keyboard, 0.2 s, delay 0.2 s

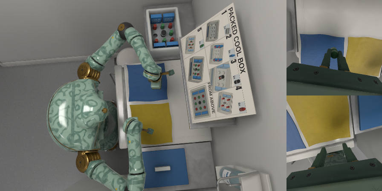R -48 1126 46, 0 100 0, 5 0 -100, 50. L 94 1113 304, 25 97 -2, -8 0 -100, 20. Base. Camera 1277, 0 98 21, 100 0 0

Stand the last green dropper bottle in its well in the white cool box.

L> a7 r13 w34 q2 x20
